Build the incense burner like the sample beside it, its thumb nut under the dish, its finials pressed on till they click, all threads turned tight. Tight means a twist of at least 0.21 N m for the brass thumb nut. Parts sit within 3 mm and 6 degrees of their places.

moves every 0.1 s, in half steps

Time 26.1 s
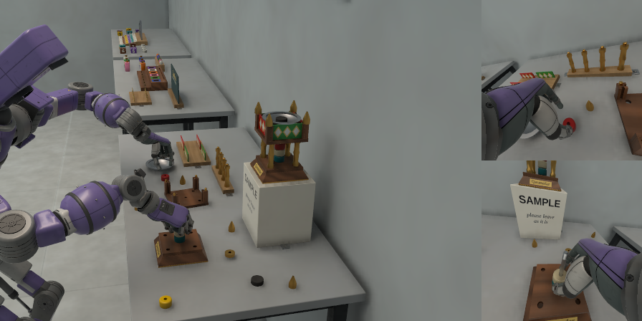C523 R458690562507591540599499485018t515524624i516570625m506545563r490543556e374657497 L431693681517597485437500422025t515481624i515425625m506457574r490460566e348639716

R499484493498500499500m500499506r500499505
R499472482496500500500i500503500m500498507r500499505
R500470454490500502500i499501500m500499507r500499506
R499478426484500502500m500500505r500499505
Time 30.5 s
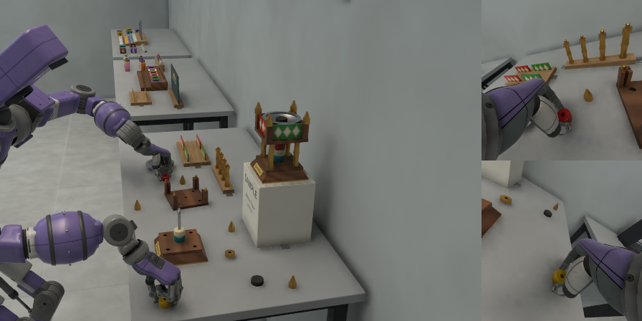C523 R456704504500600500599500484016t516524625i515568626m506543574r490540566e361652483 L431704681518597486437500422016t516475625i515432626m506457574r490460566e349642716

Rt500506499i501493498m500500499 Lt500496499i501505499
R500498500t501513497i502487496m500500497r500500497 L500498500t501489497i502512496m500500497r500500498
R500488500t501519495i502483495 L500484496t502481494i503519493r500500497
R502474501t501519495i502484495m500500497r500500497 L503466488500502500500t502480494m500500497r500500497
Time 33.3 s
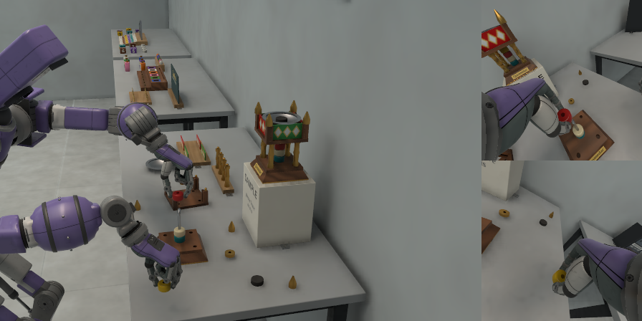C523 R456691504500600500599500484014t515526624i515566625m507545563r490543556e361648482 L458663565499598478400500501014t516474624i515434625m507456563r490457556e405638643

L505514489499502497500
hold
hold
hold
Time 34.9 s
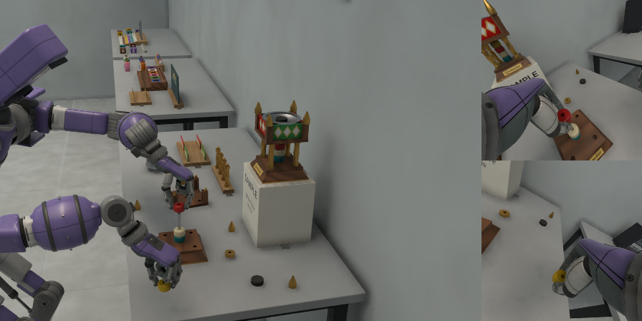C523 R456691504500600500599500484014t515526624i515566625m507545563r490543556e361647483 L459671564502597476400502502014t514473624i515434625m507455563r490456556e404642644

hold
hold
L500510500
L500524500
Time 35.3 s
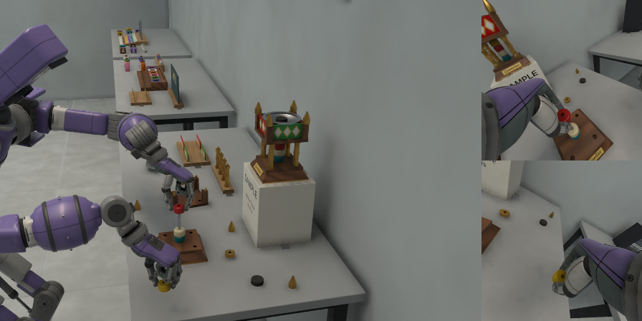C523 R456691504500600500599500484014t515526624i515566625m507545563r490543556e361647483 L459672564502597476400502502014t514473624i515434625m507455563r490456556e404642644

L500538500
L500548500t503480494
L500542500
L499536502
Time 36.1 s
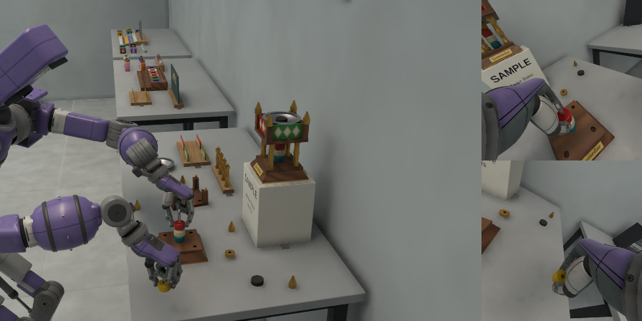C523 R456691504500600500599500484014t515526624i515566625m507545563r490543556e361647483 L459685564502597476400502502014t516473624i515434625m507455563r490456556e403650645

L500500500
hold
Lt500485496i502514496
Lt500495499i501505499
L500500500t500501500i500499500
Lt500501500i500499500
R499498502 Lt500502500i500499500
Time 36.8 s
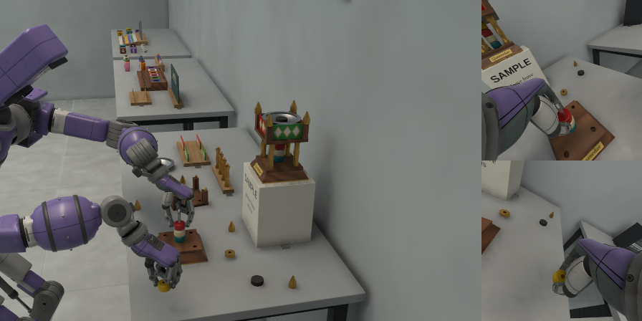C523 R456691504500600500599500484014t515526624i515566625m507545563r490543556e361647483 L459685564502597476400502502017t515475624i515432625m507455563r490456556e403650645

R499492513 Lt500502500i500498500
R502484527 L501496503t500505500i500495500m500501502r500501502
R502474546 L503484508i500495500m500501505r500501505
R503466564t500518495e522484514 L507472520502500501500m500502507r500501505
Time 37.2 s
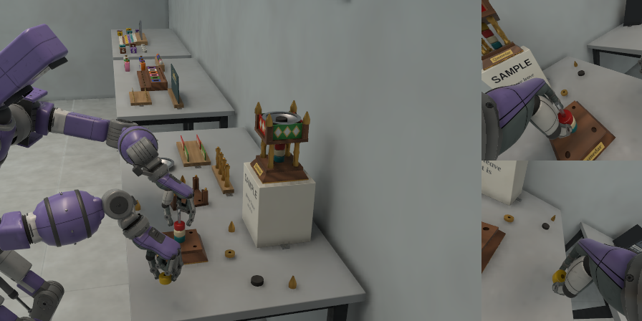C523 R457688509500600500599500485014t515526624i515566625m507545563r490543556e363647484 L459683564502597476400502502023t515479624i515427625m507456565r490457558e403649645

R502458577 L514468545504500500500i500498500m500501507r500501505e502476531
R502454583 L521468569504500500500t500501500m500500506r500501505e500476548
R504454584 L527474585506500500500r500502504e496478557
R504458584 L528480592506500500500r500501503
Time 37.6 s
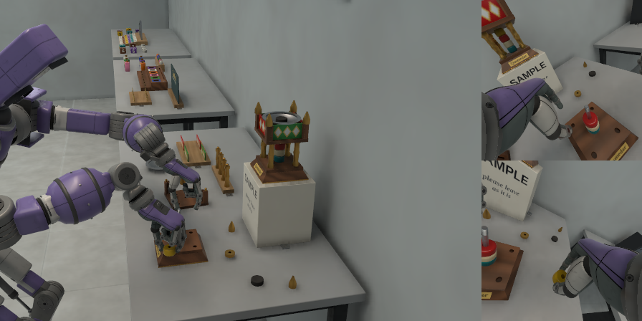C523 R457679527500600500599500484014t514526624i515566625m507545563r490543556e370643489 L463677578502598480400502502025t515481624i515425625m507457573r490459565e403645654

R503456586502498501500 L531484597506500500500
R503458586 L531488597506500500500
R502460588 L531492597508500501500
R502460588t502518495 L531494597508500501500e484488548
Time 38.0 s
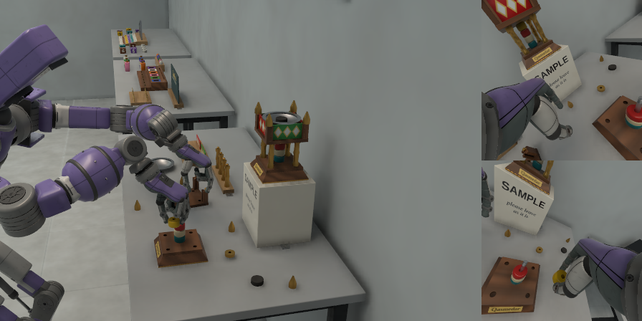C523 R458669546500600501599500485014t514526624i515566625m507545563r490543556e380639499 L470674600501599485400502502025t515481624i515425625m507456574r490460566e400643667

R503468581 L531496597506500500500e482486547
R502476572 L531496597506500500500
R502492553 L530498599508500501500
R501504529 L530498595508500501500
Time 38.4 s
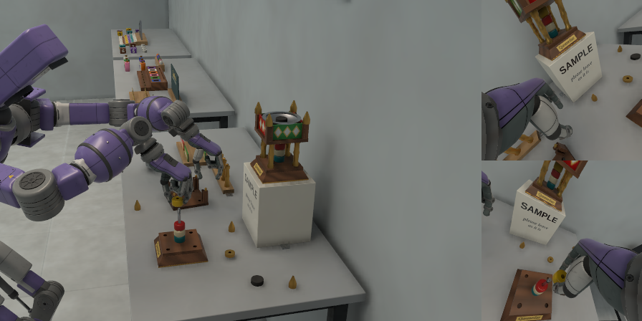C523 R459664562500600500599500485014t514526624i515566625m507545563r490543556e386636510 L477673621500600490400501502025t515481624i515425625m507456574r490460566e396641676

R501506513 L531498597506498500500
L531500597507500499500
L532502600507500499500
L531502597506500500500e495484513
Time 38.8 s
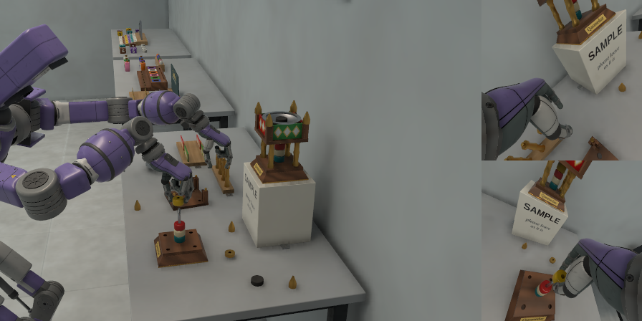C523 R459665563500600501599500485014t514526624i515566625m507545563r490543556e387637511 L483673640500600495400501502025t515481624i515425625m507456574r490460566e394640680

L529500590506500500500e498484506
L527500581506500500500
Rt503518495 L518504560506498500500
L510502537
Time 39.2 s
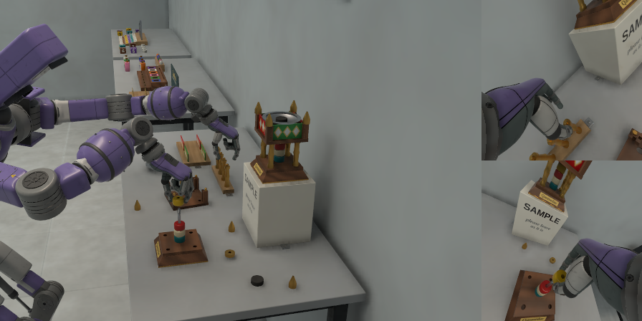C523 R459665563500600501599500485014t515526624i515566625m507545563r490543556e387637511 L489674661499600499400499502025t515481624i515425625m507456574r490460566e394638680

L506500518
hold
hold
hold
R500502500
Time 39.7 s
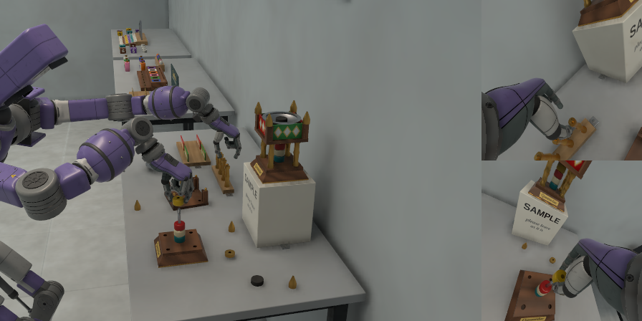C523 R459665563500600501599500485014t516526624i515566625m507545563r490543556e387637511 L490674663500600500400500501025t515481624i515425625m507456574r490460566e394638680

R500506500499500497500
R502510501
R501512503501500498500
R499512502501500498500
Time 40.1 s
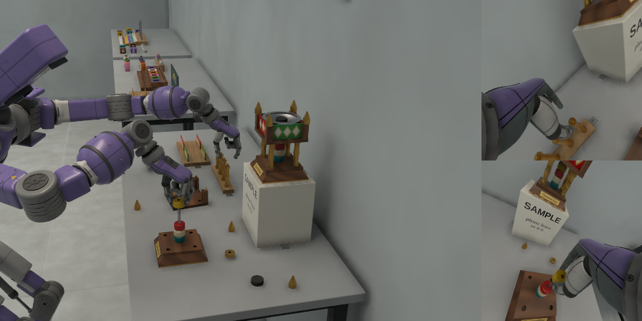C523 R459667564502600501599498485014t516526624i515566625m507545563r490543556e386638511 L490674663500600500400500501025t515481624i515425625m507456574r490460566e394638680

R500510500501500498500
R500508500
R500508500
R500510500
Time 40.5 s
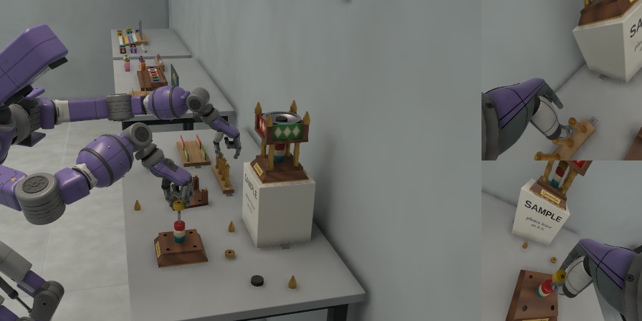C523 R459669564502600501599498485014t516526624i515566625m507545563r490543556e386639510 L490674663500600500400500501025t515481624i515425625m507456574r490460566e394638680

R500510500
R500506500
hold
hold
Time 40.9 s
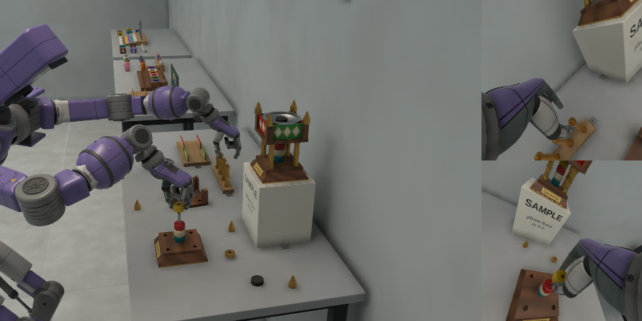C523 R459670564502600501599498485014t516526624i515566625m507545563r490543556e386640510 L490674663500600500400500501025t515481624i515425625m507456574r490460566e394638680

R500514500e499500497
R501528498
R501534498
R500534500
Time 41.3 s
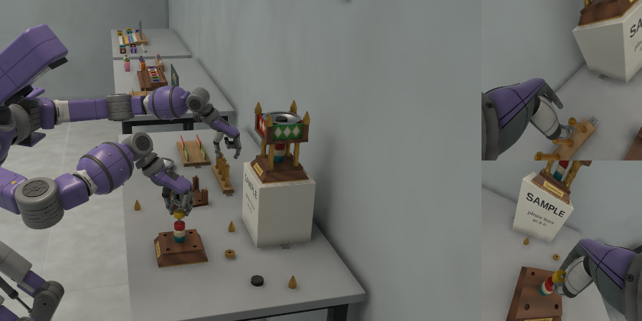C523 R459675563502600501599498485014t516526624i515566625m507545563r490543556e385642509 L490674663500600500400500501025t515481624i515425625m507456574r490460566e394638680

R499528502
R499522502
R500512500
hold
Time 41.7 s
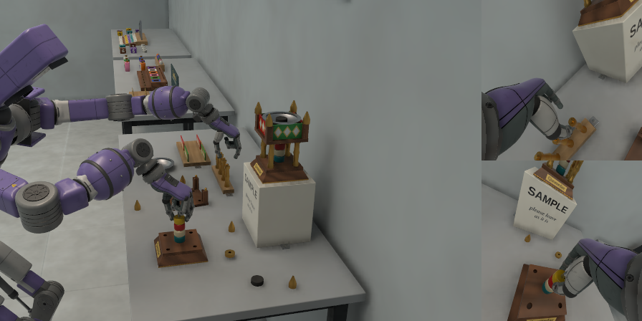C523 R459680564502600501599498485014t516526624i515566625m507545563r490543556e385644509 L490674663500600500400500501025t515481624i515425625m507456574r490460566e394638680

hold
hold
Rt500510498i501491498 L500510500t500495500i500505500
Rt500501500i500499500 L500522500
Rt500499500i500501500 L500534500
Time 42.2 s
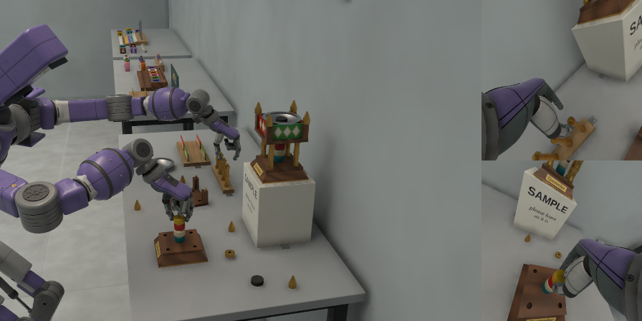C523 R459680564502600501599498485015t515525624i515567626m507545563r490543556e385644509 L490676663500600500400500501020t515477624i515429625m507456574r490460566e394639680

Rt500499500i500501500 L500538500t500496499i501505499
Rt500498500i500502500 L500534500t500499500i500501500
R500498500t500498500i500502500 L500526500t500496499i501505499
Rt500494500i500506500m500499504r500499504 Lt500489498i501511498m500500497r500500497
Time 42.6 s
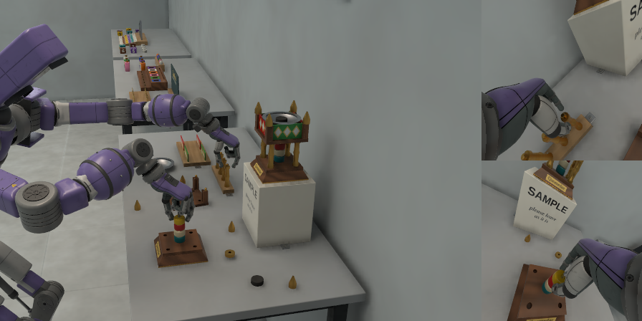C523 R459680564502600501599498485019t515523625i515570626m507545563r490543556e385644509 L490683663500600500400500501015t515474624i515432625m507456574r490460566e394642681

Rt500496500m500500506r500498506 L498504499t500499500i500501500m499500500r500501500
Rt500497500m500500506r500498507 Lt500505501i499495501m500500501r500500501
Rm500500506r500499505 Lt500507502i499492502m500500502
R500498500m500499504r500500504 L501500498500502500500t500500501i500500501
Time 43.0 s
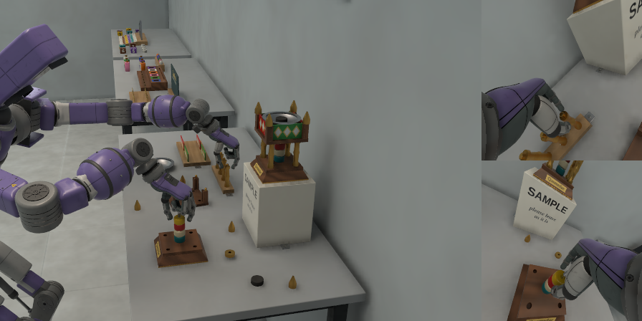C523 R459679563502600501599498485025t515519625i514575626m507544570r490540563e385644509 L490684663500600500400500501016t515475624i515431625m506456574r490460566e393642681

R500486500m499499504 Lt500495500i500505500
R502472494m499500504 Lt500493500i500507500
R508454475 L502500501t500494500i500506500
R515444454m500501501 Lt500496500i501506500
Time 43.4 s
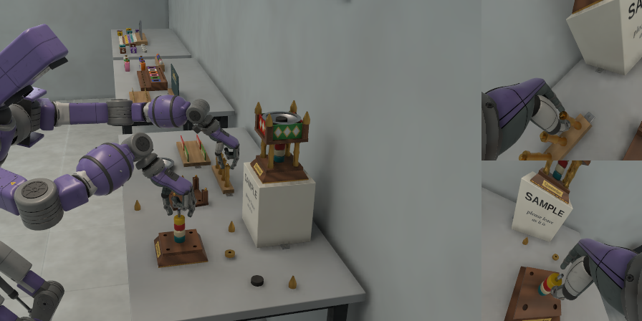C523 R460674561502600501599498485025t515519625i515576626m506543575r490541565e385642508 L490684663500600500400500502008t515469625i515437626m506456574r490460566e394642680

R520438437e490464476 Lt500499499i500503499
R523442429e489464476 Lt500491497i501509497m500500499r500500499
R525442426 Lt501483494i502516494m500500497r500500497
R525444424 L500498500t502479493i503519493
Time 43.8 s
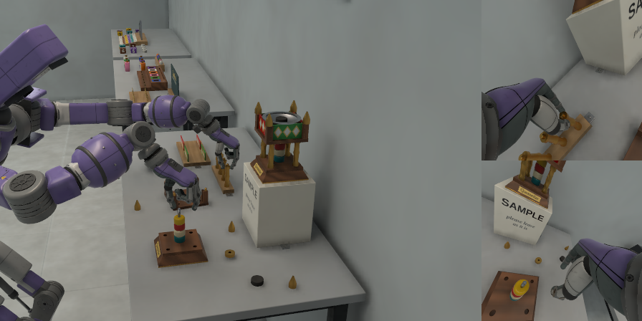C523 R464661546502600501599498485026t515519625i515576626m506544575r490541565e383634504 L490684663500600500400500502006t515468624i515439625m506456573r490460565e394643680

R526448422 L498484499m500500497r500500497
R526448422 L496466494i503519493m500500497r500500497
R524452428 L484446480m500500497
R520460437 L473434465m500500497r500500497e491474516
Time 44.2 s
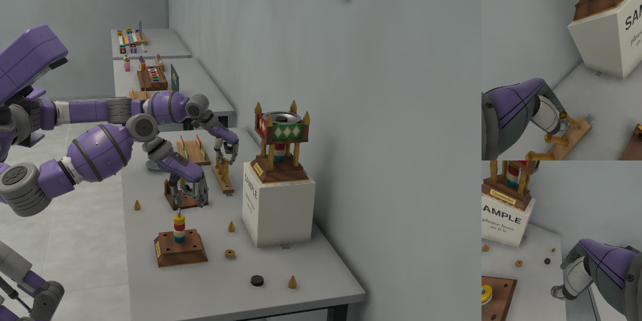C523 R470649530502600501599498485026t515519625i515576626m506544575r490541565e381629502 L489677661500600500400500502005t515468624i515439625m507456569r490459561e393640682

R516470452 L462438447e490472518
R511480470 L453446432m500500497r500499497
R504492486 L447460424
R502498496 L446470423m500500497r500499498
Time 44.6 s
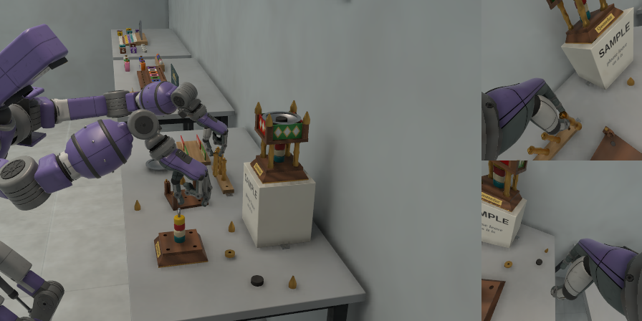C523 R472645522502600501599498485026t515519625i515576626m506544575r490541565e381626503 L479665647500600500400500502005t515468624i515439625m507456566r490459558e391636685

L443480418
L445484414
L446490412m500499498r500499499e511492483
L448492411
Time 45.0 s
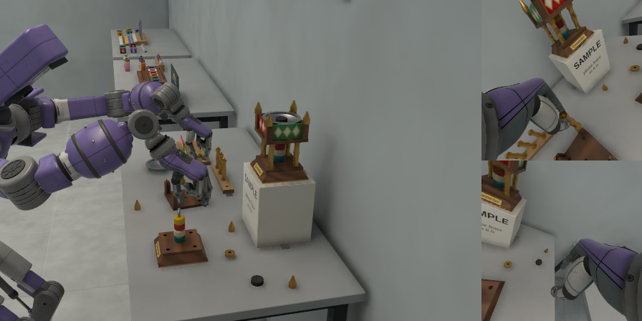C523 R472645522502600501599498485026t515519625i515576626m506544575r490541565e382626503 L467662629500600500400500502006t515468624i515439625m507456563r490458557e393635683

L448496411
L450500412
L451504410
L452506408e524496449
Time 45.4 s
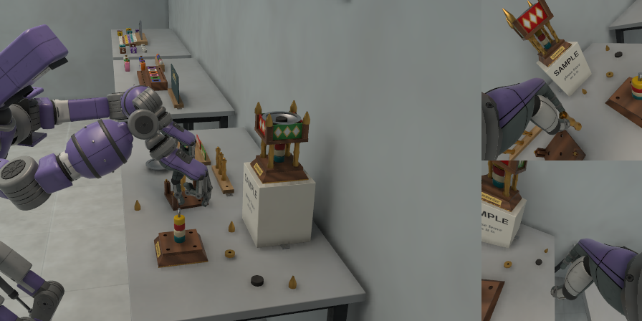C523 R472644522502600501599498485026t515519625i515576626m506544575r490541565e382626503 L455662609500600500400500502006t515468624i515439625m507455562r490457556e397635674

L456508410e523494445
L459508407e524496432
L462512404e523500425
L467512404e520500422
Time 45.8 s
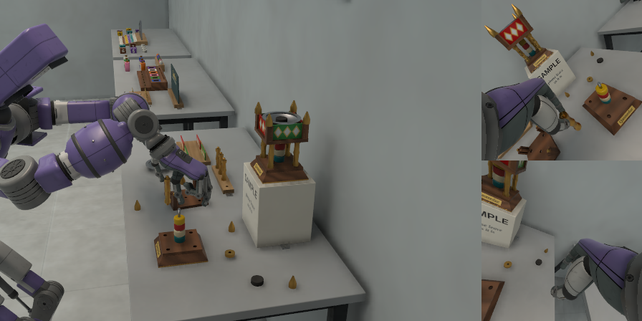C523 R472644522502600501599498485026t515519625i515576626m506544575r490541565e381625503 L446664589500600500400500502006t515468624i515439625m507455562r490457556e402634660

L475516405e516504416
L482518403e511506411
L495522404e506504409
L510524404e500502407
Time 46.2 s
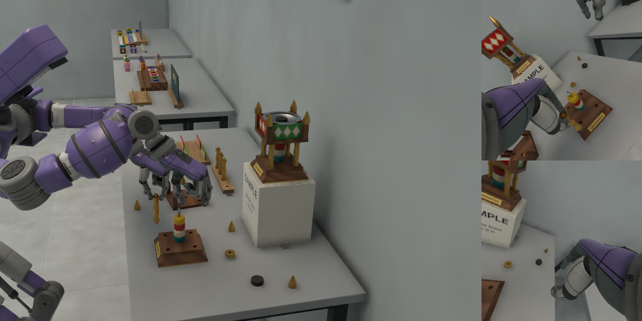C523 R472645522502600501599498485026t515519625i515576626m506544575r490541565e382626503 L442668568499600501400499502006t515468624i515439625m507455562r490457556e405635641

L529522417e495502413
L544520436e492500432
L545514460
L535508480
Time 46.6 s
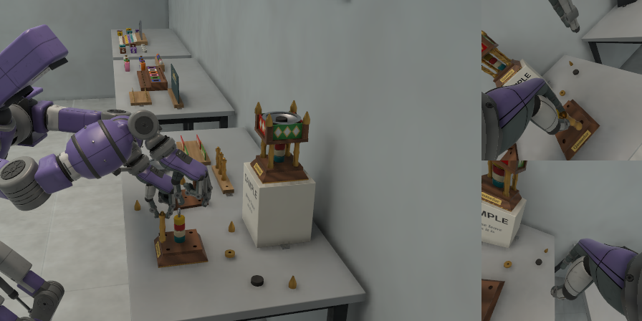C523 R472645522502600501599498485026t515519625i515576626m506544575r490541565e382626503 L449672553499600501400499502006t515468624i515439625m507455562r490457556e403635625

L518502494
L504500500
L502500501
hold
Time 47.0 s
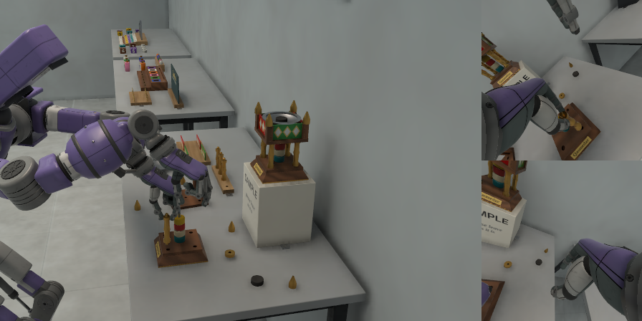C523 R472644522502600501599498485026t515519625i515576626m506544575r490541565e382626503 L452673552500600500400500502006t515468624i515439625m507455562r490457556e403635624

hold
L499504502499500497500
L499508502
L502510501499500497500
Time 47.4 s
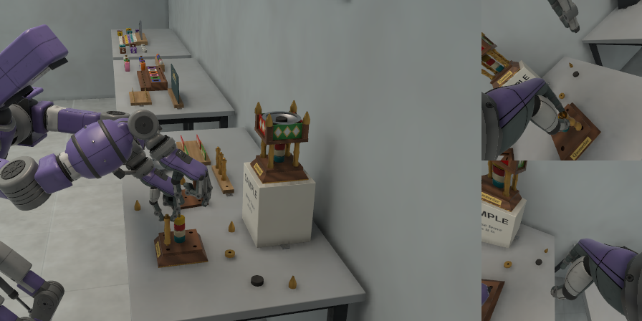C523 R472645522502600501599498485026t515519625i515576626m506544575r490541565e382626503 L452674552501600500400501502006t515468624i515439625m507455562r490457556e403636624

L502510501
L500512500498500499500
L500510500
L500508500
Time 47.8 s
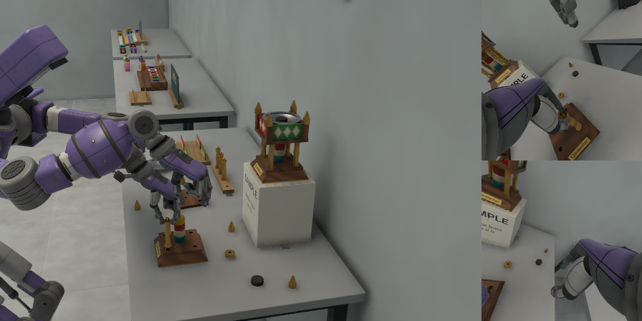C523 R472645522502600501599498485026t515519625i515576626m506544575r490541565e382626503 L452676552502600499400502502006t515468624i515439625m507455562r490457556e403638625

L500508500
L500510500
L500510500
L500508500t503481494
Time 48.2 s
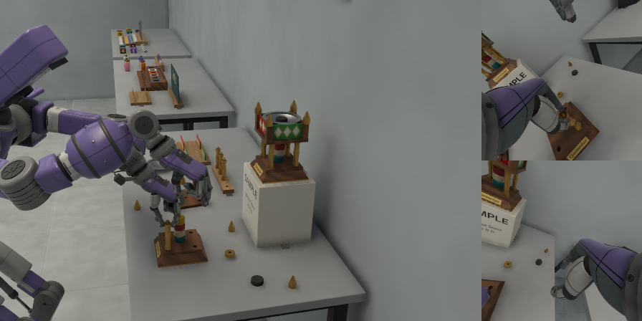C523 R472645522502600501599498485026t515519625i515576626m506544575r490541565e382626503 L452678552502600499400502502006t515468624i515439625m507455562r490457556e403639625

hold
hold
hold
L500500500t502488496i502512496
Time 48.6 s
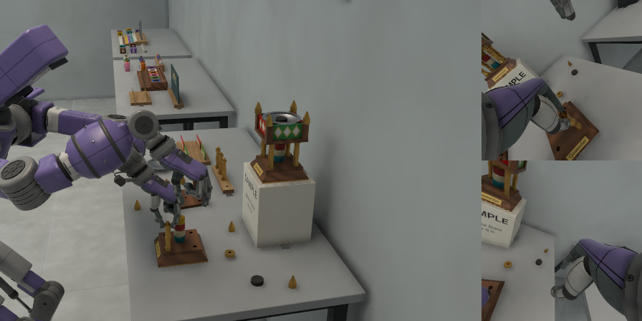C523 R472645522502600501599498485026t515519625i515576626m506544575r490541565e382626503 L452679552502600499400502502006t516468624i515439625m507455562r490457556e403639625

Lt500498500i500502500
Lt500501500i500499500
Lt500501500i500499500
Lt500502499i500498499
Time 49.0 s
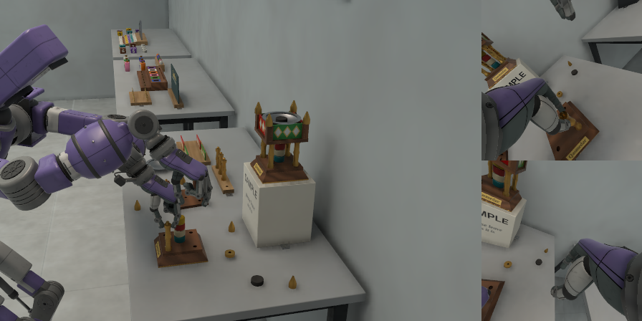C523 R472645522502600501599498485026t515519625i515576626m506544575r490541565e382626503 L452679552502600499400502502009t516470624i515437626m507455562r490457556e403639625

L499496502t500502500i500498500
L500482504t500506500i500494500m500501503r500501503
L502466510m500501504r500501505
L507452525t500503500m500502508r500501505
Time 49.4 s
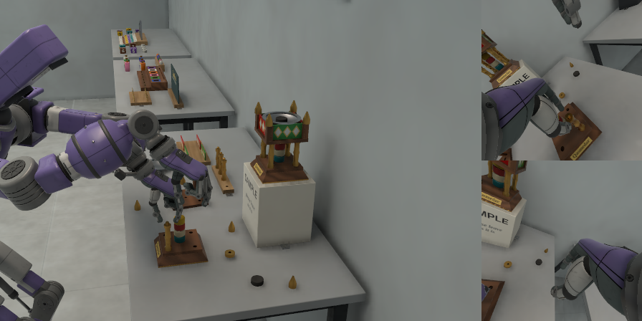C523 R472645522502600501599498485026t515519625i515576626m506544575r490541565e382626503 L452674554502600499400502502017t516475624i515431626m507456566r490458560e403638626

L511440546t499501500m500501507r500501505
L515444572m499500506r500501505e508468564
L518458586m499500502
R500500500 L521472594m500500502
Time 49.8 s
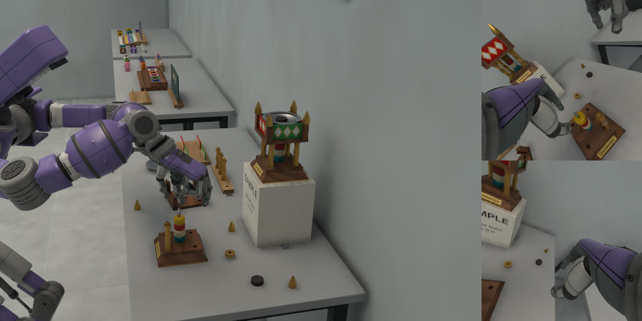C523 R472645522502600501599498485026t515519625i515576626m506544575r490541565e382626503 L456663570502600498400502502017t515476624i515431626m506457572r490459565e405632639

L521482595
L523488601m500499502
L523492601e488498580
L523498601
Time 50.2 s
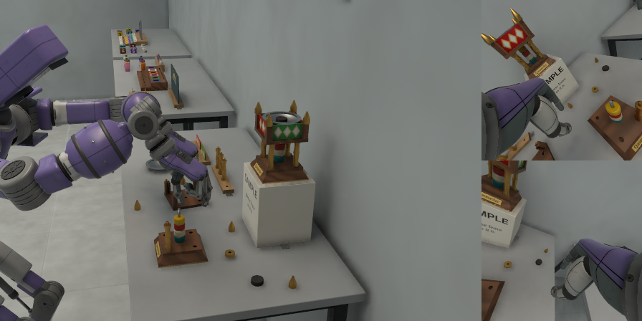C523 R472645522502600501599498485026t515519625i515576626m506544575r490541565e382626503 L461661591502600499400502502018t515476624i515431626m506456574r490459566e403632656

L524500599
L523504601501500503500
L523506601
L523508601e471506564
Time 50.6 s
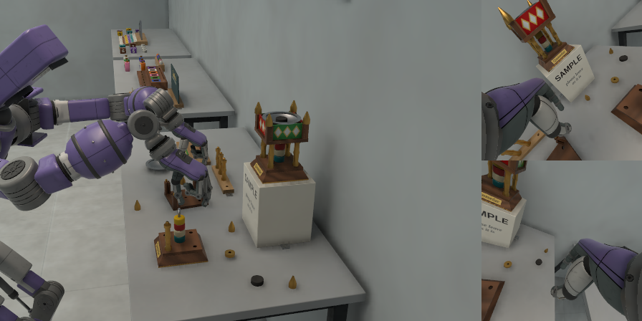C523 R472645522502600501599498485026t515519625i515576626m506544575r490541565e382626503 L466662613501600499400501502018t515476624i515431626m506456574r490459566e399634672

L522508598e471498559
L522510598e471502553
L522512596
L524512597
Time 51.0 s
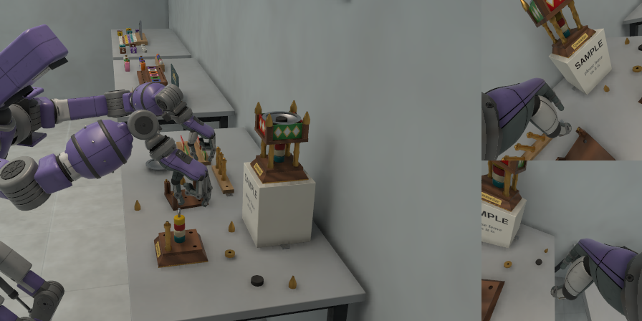C523 R472645522502600501599498485026t515519625i515576626m506544575r490541565e382626503 L471664635501600499400501502018t515476624i515431626m506456574r490459566e392635683

L523514601502500501500
L522514598
L522516598
L524518599
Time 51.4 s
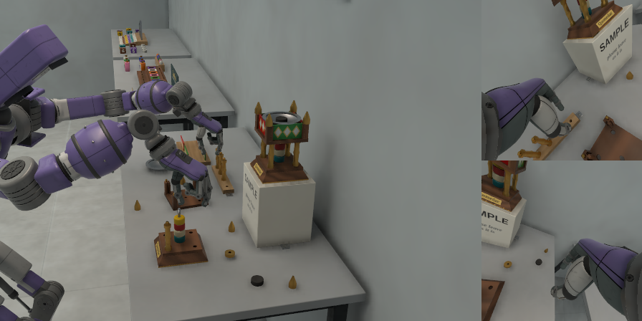C523 R472645522502600501599498485026t515519625i515576626m506544575r490541565e382626503 L476667657500600499400500503018t515476624i515431626m506456574r490459566e387637690

L522518598e486500518
L520520597e490498513
L521518595e495500507
L521518589502498501500e501498498
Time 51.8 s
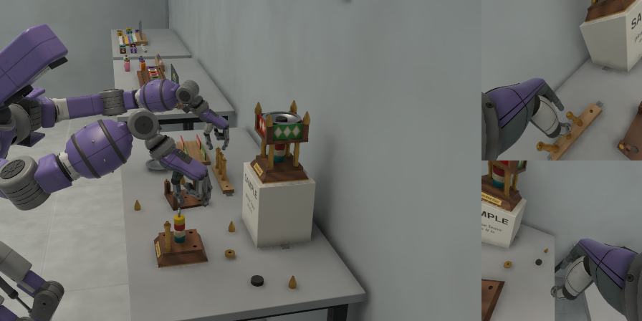C523 R472645522502600501599498485026t515519625i515576626m506544575r490541565e381626502 L481671678500600499400500502018t515476624i515431626m506456574r490459566e385637693

L519518579
L515512558
L508508538
L504504517
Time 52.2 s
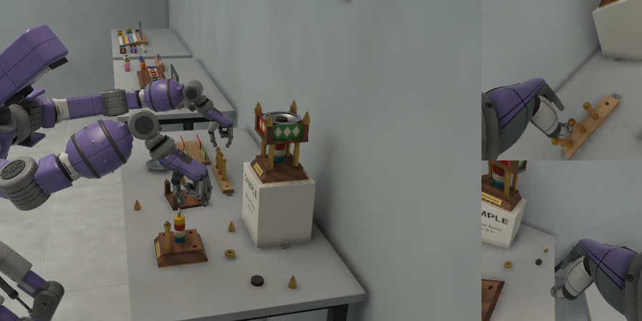C523 R472645522502600501599498485026t515519625i515576626m506544575r490541565e382626503 L484674690500600500400500502018t515476624i515431626m506456574r490459566e386637691

L502502505
hold
hold
L498510499
L498524499
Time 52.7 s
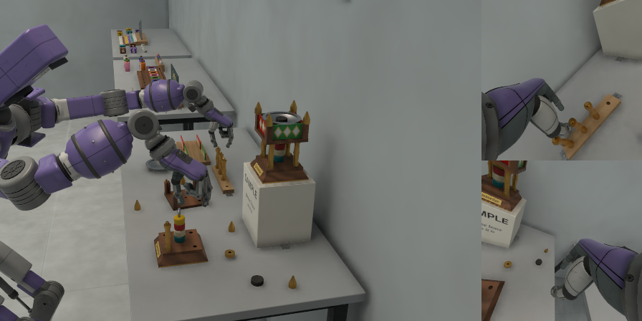C523 R472645522502600501599498485026t515519625i515576626m506544575r490541565e382626503 L484674690500600500400500502018t515476624i515431626m506456574r490459566e386638691

L498534499
L499538497
L498534499
L500524500
